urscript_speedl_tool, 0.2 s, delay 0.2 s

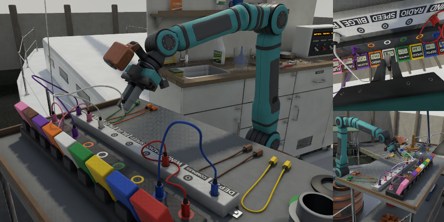R -120 278 744, -47 69 -55, 76 0 -65, 16. Camera 436, 0 37 93, 100 0 0

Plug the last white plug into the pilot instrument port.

speedl(in_tool([0.043, -0.004, 0.176, -0.02, -0.06, -0.03]), a=5)
rq_move(255)
